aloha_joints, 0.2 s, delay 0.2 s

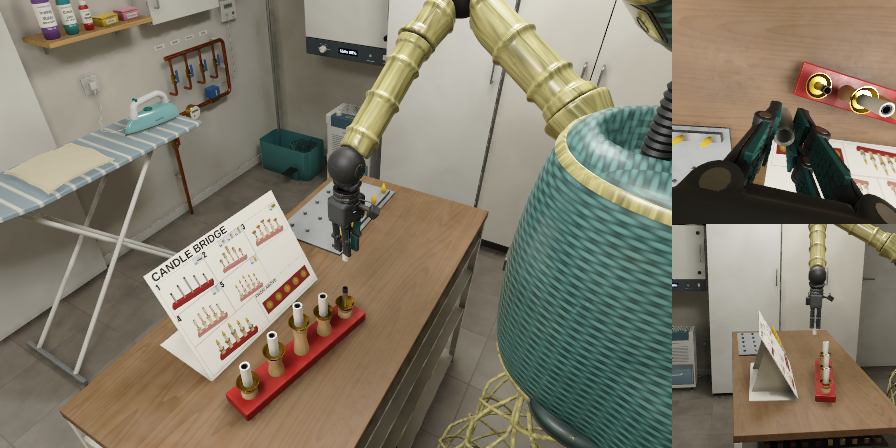R joints 124 25 42 123 -77 -49 92, 588 -71 206, 0 -1 -100, 22 97 -1, 17. Torso joints 804. Base. Camera 142 716 947, 42 -69 -60, -86 -51 -1
[2.165, 0.438, 0.729, 2.143, -1.336, -0.862, 1.610, 0.15, 0.804, 0.000, 0.000, 0.000]

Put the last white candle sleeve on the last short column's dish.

[2.143, 0.320, 0.781, 2.167, -1.359, -0.824, 1.767, 0.00, 0.804, 0.000, 0.000, 0.000]
